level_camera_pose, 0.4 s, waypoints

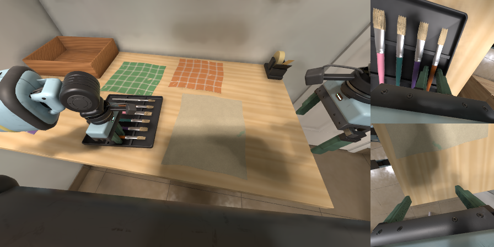R 322 286 184, 0 100 0, 18 0 98, 110. L -234 413 230, 0 100 0, -4 0 -100, 20. Base. Head 5 55. Camera 429, 0 82 57, 100 0 0
R581571296500600500518500598110 L441603307500600500496500400020 B500500500 E500500

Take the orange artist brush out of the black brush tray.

L441603307501600499495499400008
